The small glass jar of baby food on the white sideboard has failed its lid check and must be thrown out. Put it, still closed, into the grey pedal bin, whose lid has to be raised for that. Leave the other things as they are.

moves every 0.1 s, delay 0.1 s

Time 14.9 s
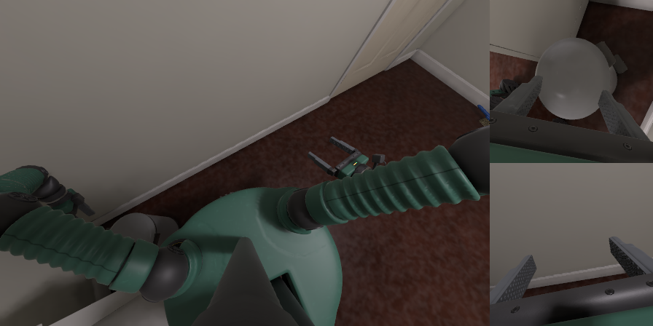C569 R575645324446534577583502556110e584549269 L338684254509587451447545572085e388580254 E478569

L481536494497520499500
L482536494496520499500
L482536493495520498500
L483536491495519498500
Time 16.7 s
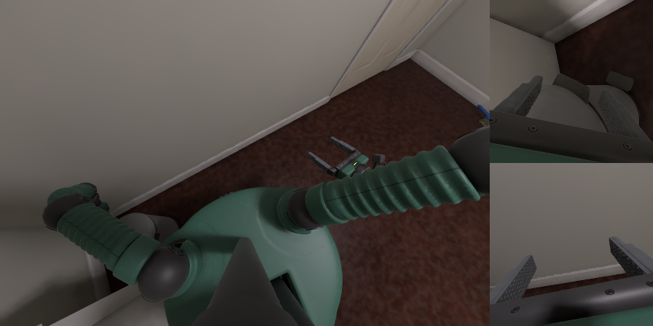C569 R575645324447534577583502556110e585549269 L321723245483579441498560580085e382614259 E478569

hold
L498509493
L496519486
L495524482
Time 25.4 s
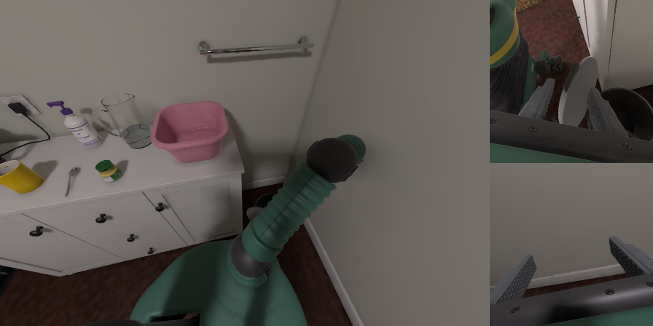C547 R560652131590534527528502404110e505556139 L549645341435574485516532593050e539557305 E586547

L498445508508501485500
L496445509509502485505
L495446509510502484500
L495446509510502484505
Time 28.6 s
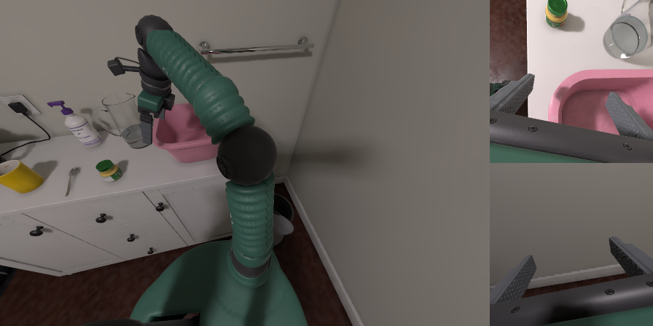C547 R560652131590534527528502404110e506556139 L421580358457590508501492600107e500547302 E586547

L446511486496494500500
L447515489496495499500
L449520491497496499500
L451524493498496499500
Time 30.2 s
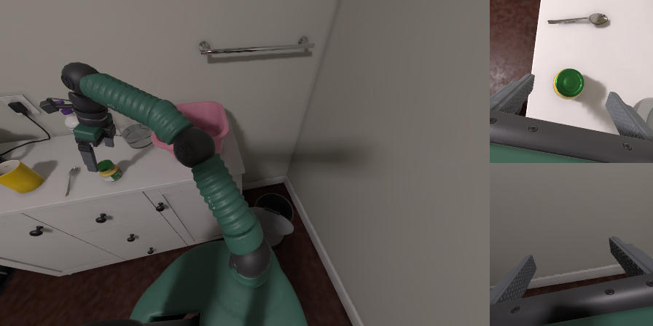C547 R560652131590534527528502404110e506556139 L378601349460591495489500599105e472563321 E586547

L493531497
L491530498
L490526498
L491521498
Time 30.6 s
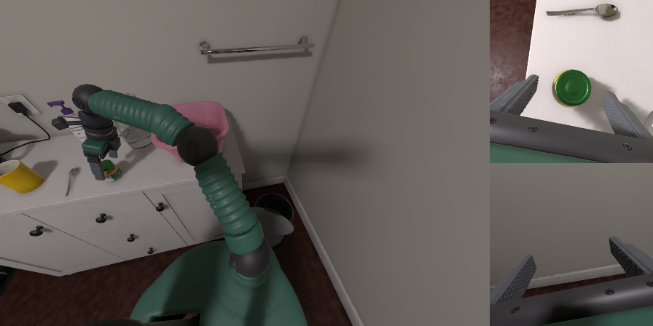C547 R560652131590534527528502404110e506556139 L374615348460592495488500599096e473564322 E586547

L493516499
L496510500
hold
L500499499
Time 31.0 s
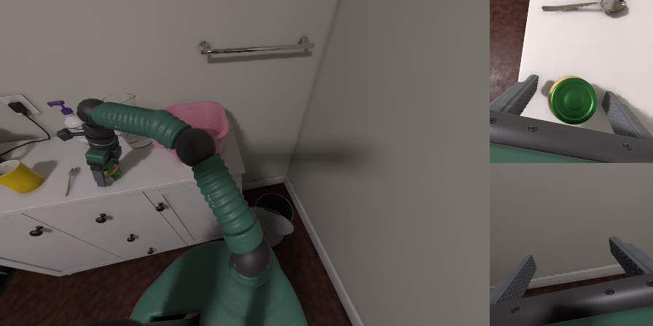C547 R560652131590534527528502404110e506556139 L372621348460592495488500599096e471565323 E586547

hold
L501498500500500501460
L501498500500500501460
L501498500500500500461
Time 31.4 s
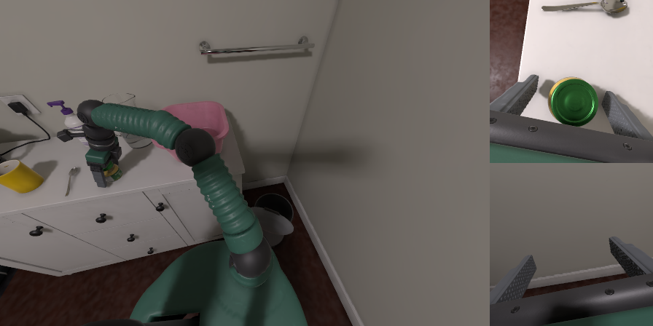C547 R560652131590534527528502404110e506556139 L372622348459591495488500599083e472565323 E586547

hold
hold
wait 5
L502499500
hold
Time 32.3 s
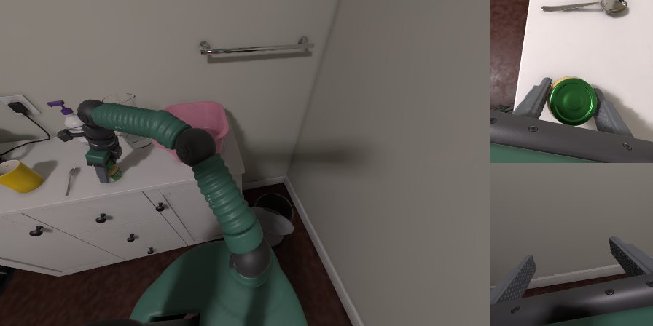C547 R560652131590534527528502404110e506556139 L371621348460591495488500599059e472565323 E586547

hold
hold
L505490501
L509479501
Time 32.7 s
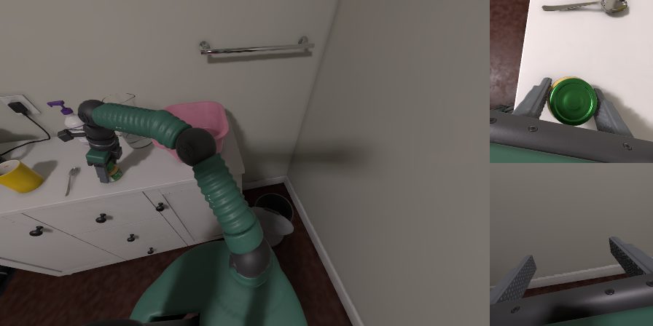C547 R560652131590534527528502404110e506556139 L372621348460591495488500599059e472565323 E586547

L514466501
L519458502
L523452504500501500500
L527449505500503500500
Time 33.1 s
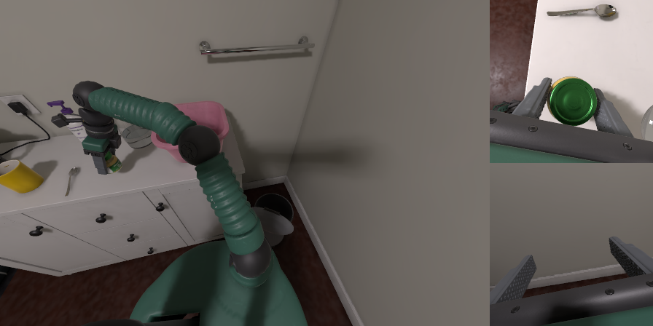C547 R560652131590534527528502404110e506556139 L378608349460591495488500599059e475562321 E586547

L530449506500505500500
L532449508500506499500
L534451510500506499500
L537456513500506499500
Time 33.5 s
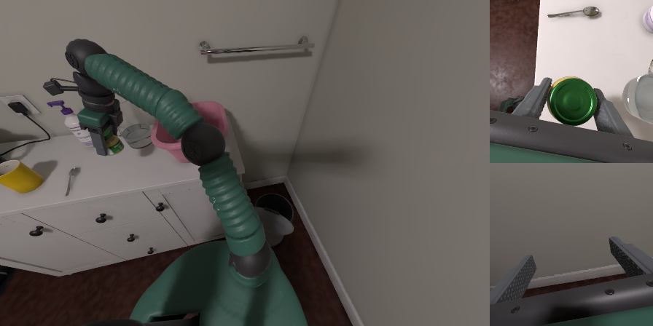C547 R560652131590534527528502404110e506556139 L390587352460591498496500600059e478558317 E586547

L542464518500506499500
L546472523500506500500
L548482527500506500500
L551490529500506499500
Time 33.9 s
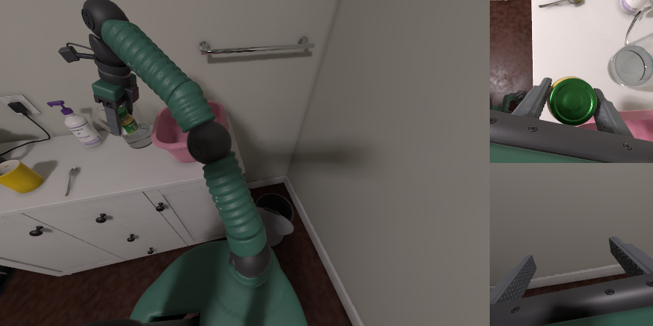C547 R560652131590534527528502404110e506556139 L407574360460591502504500600059e482557317 E586547

L552496528500506499500
L553498526500506499500e532493499
L554498523500505500500e531494496
L555498521500505500500e528494493
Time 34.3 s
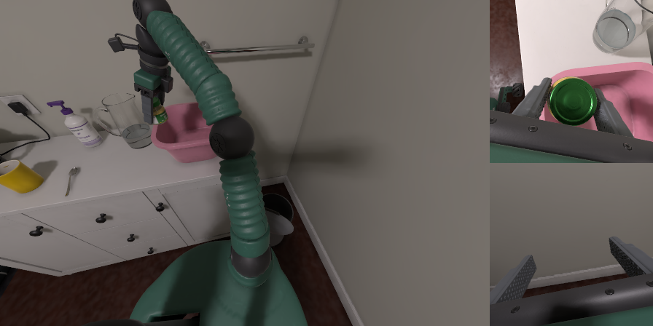C547 R560652131590534527528502404110e506556139 L429572371460592505512500599059e494554317 E586547

L556499518500506499500e525494490
L556498514500506499500e523494488
L557498511500506500500e521494486
L558498508500505500500e519495485
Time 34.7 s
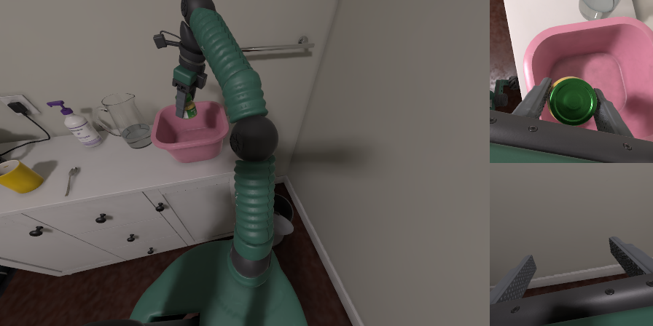C548 R560652131590534527528502404110e506556139 L455572378461591509522500598059e507550311 E586547

L558499505500505499500e516495484
L558499501500506499500e514495483
L557499497500506500500
L556499493500506500500
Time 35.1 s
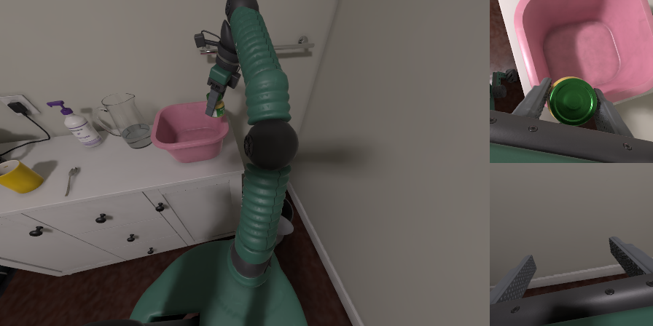C548 R560652131590534527528502404110e506556139 L476572380461591512528500596059e512548305 E586547

L552501490500506500500
L546503487500505500500
L538504486500504499500
L529504487
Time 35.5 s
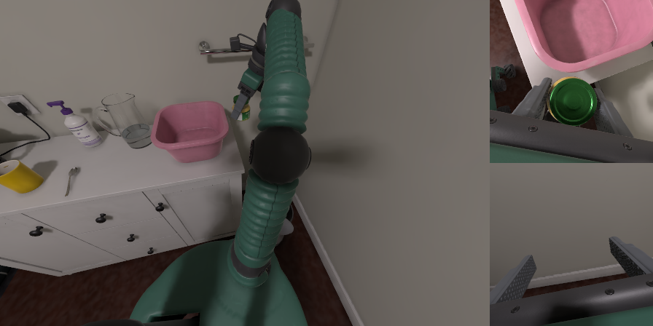C547 R560652131590534527528502404110e506556139 L497574375461591516536499593059e514546297 E586547

L516502492
L505500497499500500500
hold
hold
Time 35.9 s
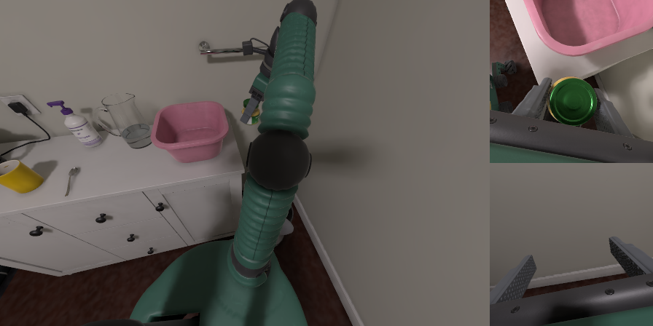C547 R560652131590534527528502404110e506556139 L502575373462591515537500593059e513545293 E586547

L500498500
B503501500
B514505499
B528510498
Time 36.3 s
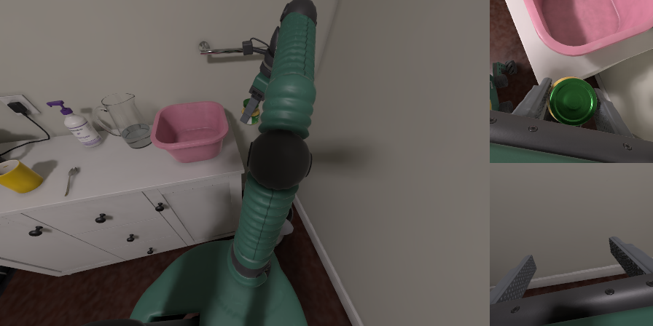C547 R561652131590534527528502404110e506556139 L503574373462591515537500593059e513545294 E586547

B540515497
B548519496
B553520495
B552519496
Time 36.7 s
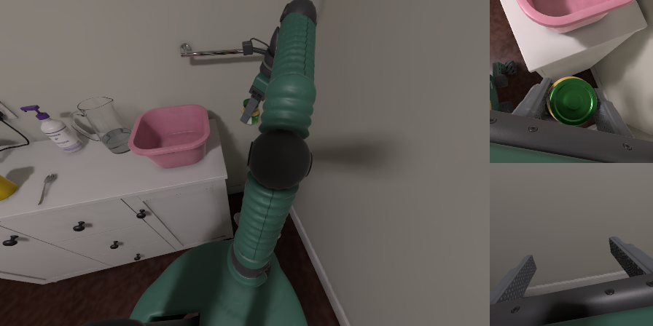C547 R560652131590534527528502404110e506556139 L503575373462591515537500593059e513545294 E586547

B547517496
B538514497
B526509498
B511504499
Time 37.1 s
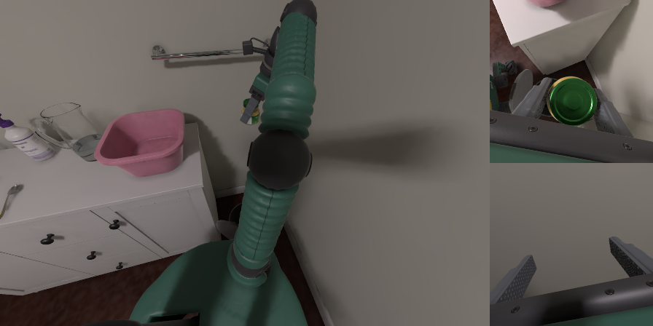C548 R560652131590534527528502404110e503556138 L502575373462591515537500593059e511545292 E586547

hold
hold
hold
hold
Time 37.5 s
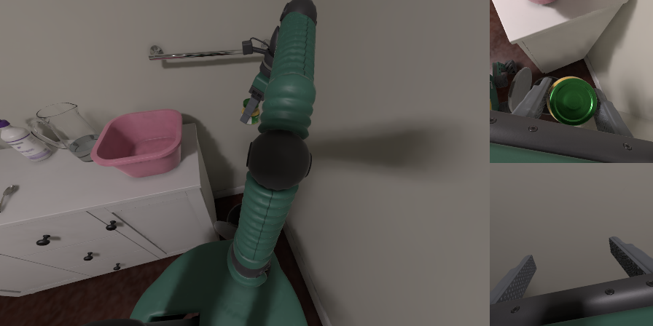C547 R560652131590534527528502404110e506556139 L503575373462591515537500593059e513545294 E586547

hold
hold
hold
hold
L500512498500500499500
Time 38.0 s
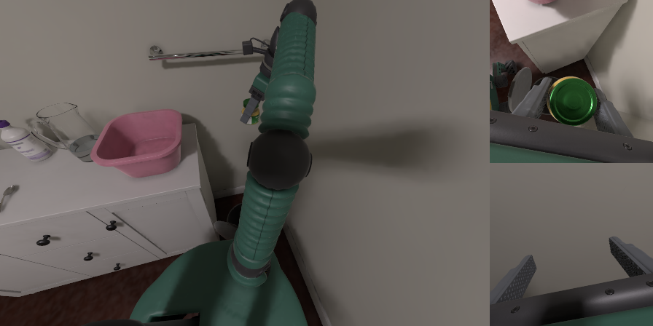C547 R560652131590534527528502404110e506556139 L503575373462591515537500593059e513545293 E586547

L500528496
L500540494499500498500
L501546493498500496500
L501551493498501496500
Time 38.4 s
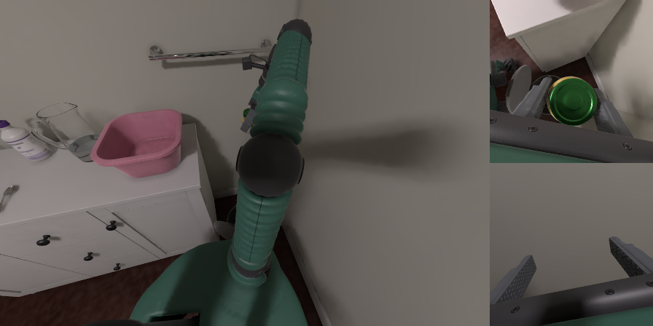C547 R560652131590534527528502404110e506556139 L503588371464592514537500593059e506544288 E586547

L501553492499501496500
L501553492499500496500
L501552492499500496500
L501552492499500497500
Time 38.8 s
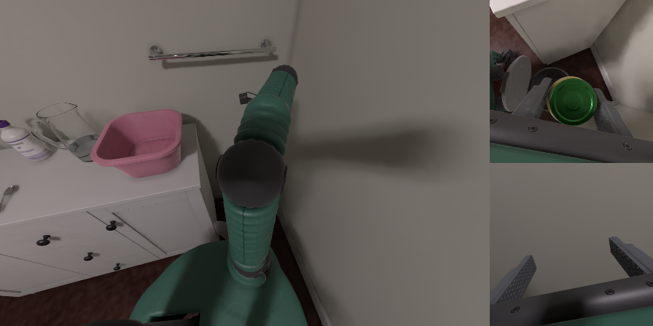C547 R560652131590534527528502404110e506556139 L503611368469594513537500593059e502543285 E586547

L501553492499500497500
L501553492499500497500
L501552492499500497500
L501552492499500497500
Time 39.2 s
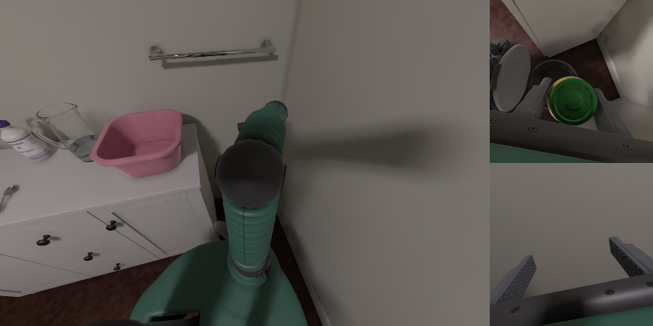C547 R560652131590534527528502404110e506556139 L503634365472595511537500593059e504544287 E586547

L501552493499500497500
L501553493499500497500
L501553493499501497500
L501552493499501497500
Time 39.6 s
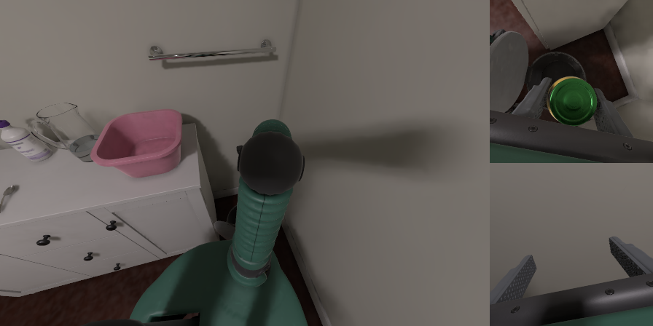C547 R560652131590534527528502404110e506556139 L504654362475596509537500593059e511545292 E586547

L501552494499500496500
L501553495499500496500
L501553495499501497500
L501552495499501497500
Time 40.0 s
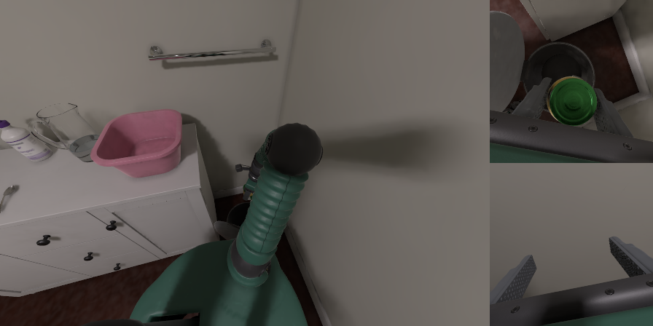C547 R560652131590534527528502404110e506556139 L504680359480598507537501593059e525552310 E586547

L501552495499500497500
L501549495499500496500
L502544496
L502535498
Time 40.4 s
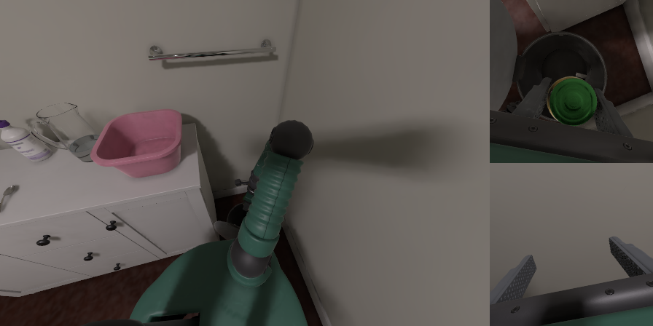C547 R560652131590534527528502404110e505556139 L504700357483598506537501593059e526561324 E586547

L501527498500500498500
L500515499
hold
hold
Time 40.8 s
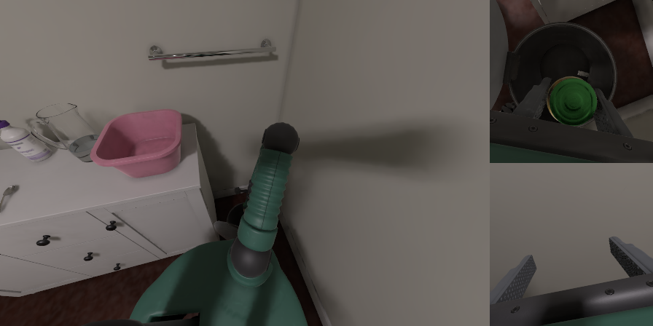C548 R560652131590534527528502404110e506556139 L504712356486599506537500593059e523569334 E586547

hold
hold
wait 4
L499514500
L498531500
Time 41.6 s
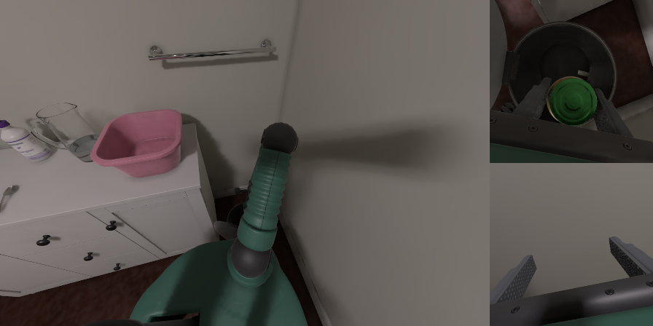C547 R560652131590534527528502404110e506556139 L504713356486599506538500593059e523571336 E586547

L499545500500501500500
L499551500
L499554500
L500554500
